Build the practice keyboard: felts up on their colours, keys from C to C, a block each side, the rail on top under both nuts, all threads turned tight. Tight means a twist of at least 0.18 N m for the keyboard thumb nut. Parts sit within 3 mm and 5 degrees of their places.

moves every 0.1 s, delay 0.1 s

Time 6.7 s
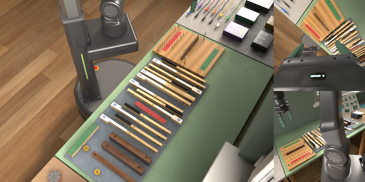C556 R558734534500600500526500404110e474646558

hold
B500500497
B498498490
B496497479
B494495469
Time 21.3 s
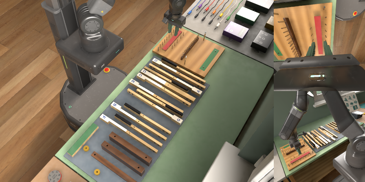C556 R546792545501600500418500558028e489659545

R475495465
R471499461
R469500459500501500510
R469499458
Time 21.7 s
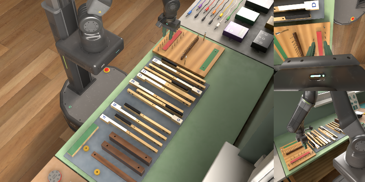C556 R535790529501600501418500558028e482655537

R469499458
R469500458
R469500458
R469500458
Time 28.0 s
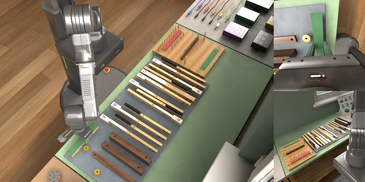C556 R436809393500600501419500558029e446680453

R500464501
R500463502
R505464505
R513468510
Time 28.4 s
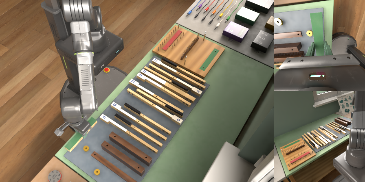C556 R437793394500600500419500559029e446672462

R524478518
R533489525
R538496530
R541498532
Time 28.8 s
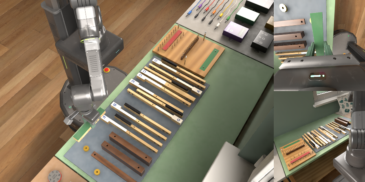C556 R450787404500600500419500558029e452665471

R543499533
R543499533
R542499532
R542499532
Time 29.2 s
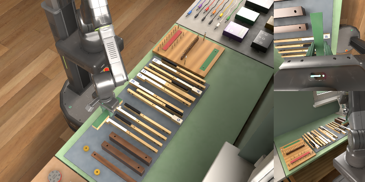C556 R469787418500600500419500558029e460661481

R542499533
R543499533
R543499532
R542499533
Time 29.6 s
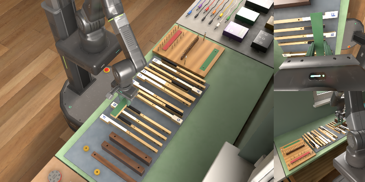C556 R489787432500600500419500559029e468659490

R542499533
R542499532
R542499532
R543500532
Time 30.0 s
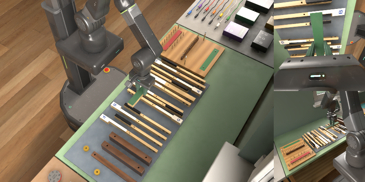C556 R508787446500600500419500559029e476658498

R543500532
R542499532
R542499532
R543499532
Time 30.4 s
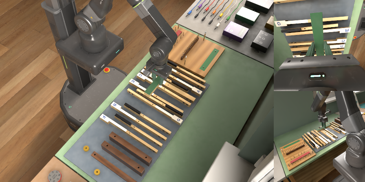C556 R527787461500600500419500558029e484659505

R543499532
R542499532
R542500532
R542499531
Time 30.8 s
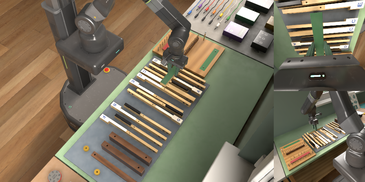C556 R546787475500600500419500559029e493662512

R542499531
R542499532
R541500532
R542499531
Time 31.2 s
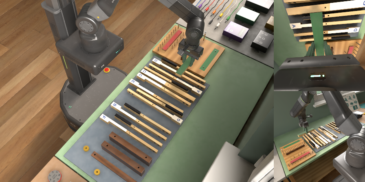C556 R565787489500600500419500559029e502667519

R542499531
R541499532500499500500
R540499531
R538500529
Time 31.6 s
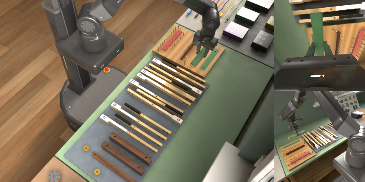C556 R584787503499600500418499558029e512675526

R531503524
R523507518
R514514510
R508521506
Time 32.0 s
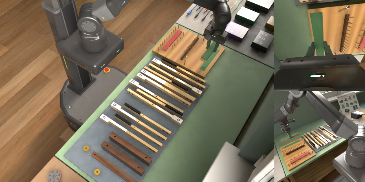C556 R596791511499600500418499558029e520682530

R503524503
R500524500
R498523499500500499500
R498520499
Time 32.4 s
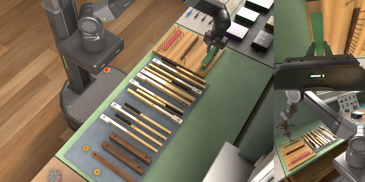C556 R597802512500600500418500558029e525688530

R499510500
R499502500
hold
hold
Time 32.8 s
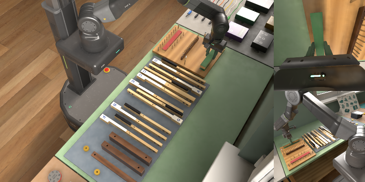C556 R597805512500600500418500558029e526689530

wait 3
R498498499
hold
hold
R499499499
hold
R499500500
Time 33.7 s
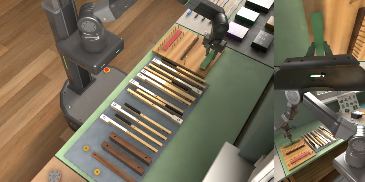C556 R596805512500600500418500558029e525689530

R500501501
R500501501
R499502500
R499503500
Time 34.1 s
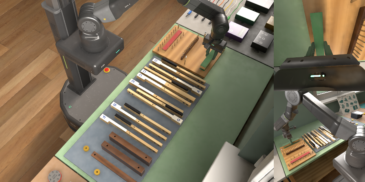C556 R597806512500600500418500558029e526690530

R499504500
R499504500
R499503500
R499502499
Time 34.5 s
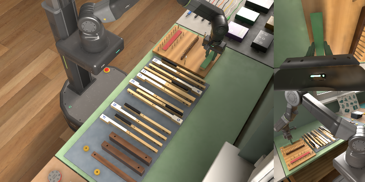C556 R597808512500600500418500558029e527691530

hold
hold
R499500500
hold
R499500500500500500510
R499500500500500500505
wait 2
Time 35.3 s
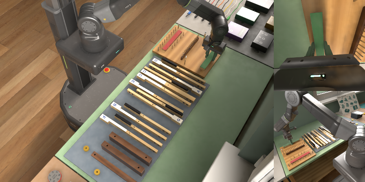C556 R597809512500600500418500558032e527691530

hold
hold
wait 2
R499486500
R499472500
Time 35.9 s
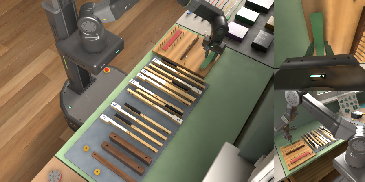C556 R597808512500600500418500558034e526690530

R499465499
R497465498
R491471492500497500500
R484479485500492500484
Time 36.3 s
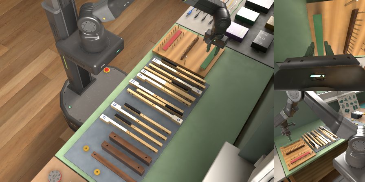C556 R596793511500600500418500557034e520682529

R476489475500482500500
R468496468500472500500
R463499464500468500500
R463499463500467500500
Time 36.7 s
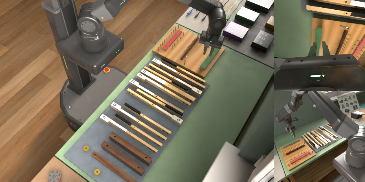C556 R585790499500600500404500528018e512675522

R463499462500466500500
R463499462499466501500
R463499462499467500500
R463499463500467500500
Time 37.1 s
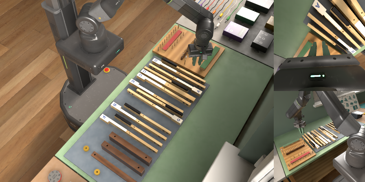C556 R568790482500600500403500477018e505670514

R462499463500467500500
R463500463499467500500
R464499464499470501500
R467500466500475501500
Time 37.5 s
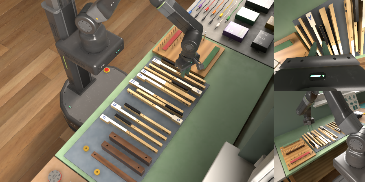C556 R552790466501600500426501433018e497667505

R473506473500485500500
R481512481
R489518490
R495522496
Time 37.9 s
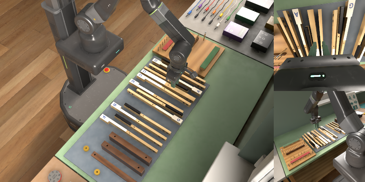C556 R542794455500600501440501420018e496668499

R498523499
R499519500
R499511500
hold
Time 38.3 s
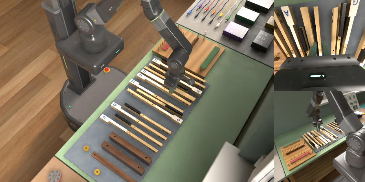C556 R541803454500600500440500420018e500672496

hold
hold
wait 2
R500500502
hold
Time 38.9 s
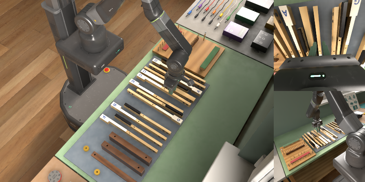C556 R541803454500600500440500420018e501672496

hold
hold
R499505500
R499510500
R499511500
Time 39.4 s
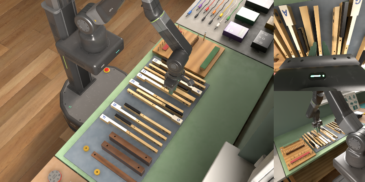C556 R541805454500600500440500420018e502674495

R499509500
R499508501
R499507501
R499504501
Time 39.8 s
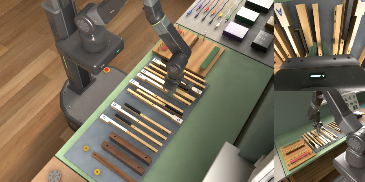C556 R541809454500600500440500420018e504676494

hold
R500500500
R500500500500500500482
hold
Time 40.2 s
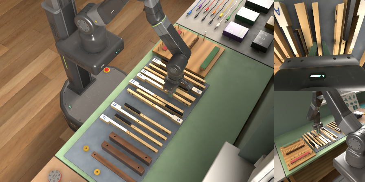C556 R541810454500600500440500420018e504676494

hold
hold
hold
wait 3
R499486500
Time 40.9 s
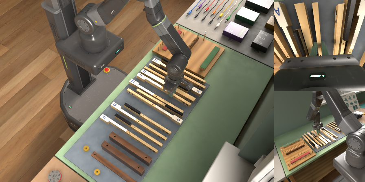C556 R541810454500600500440500420012e504676494

R499473500
R499466501
R500464502
R503464506
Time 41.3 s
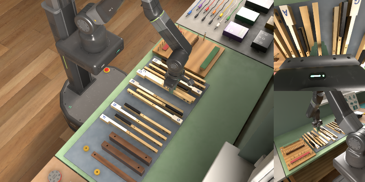C556 R541799455500600500440500420012e497669498

R507468512
R514478524500499500500
R520488535
R524495541
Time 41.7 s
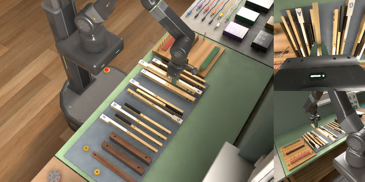C556 R545788460500600500440500420012e494665504

R525498544500500499500
R525499545
R525499545500499499500
R526499544
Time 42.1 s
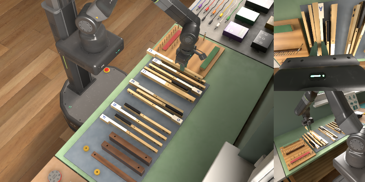C556 R557786482501600499440500420012e498665517

R526499544500499499500
R526499545
R525500545
R526499544500500499500
